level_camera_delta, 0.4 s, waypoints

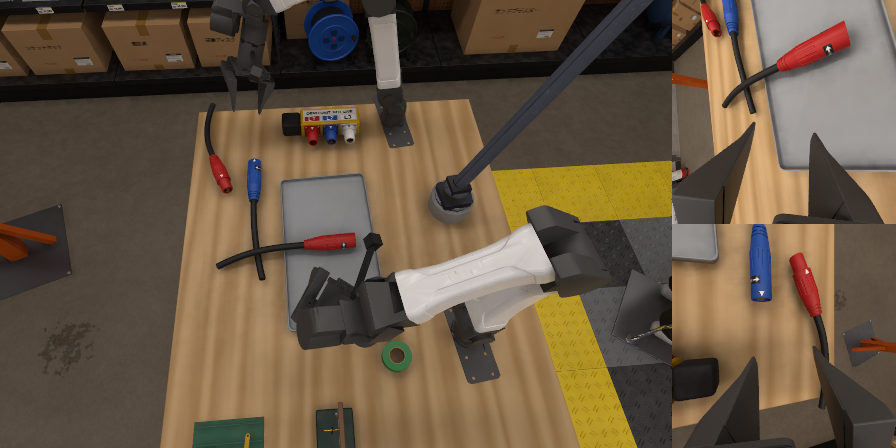R -208 726 720, -27 87 -40, -89 -38 -23, 60. L -9 734 287, -43 76 49, 76 59 -26, 60. Camera 1700, 1 87 48, 100 -1 0

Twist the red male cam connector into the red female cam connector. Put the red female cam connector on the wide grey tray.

R462521430539500506500 L491519565461545506500
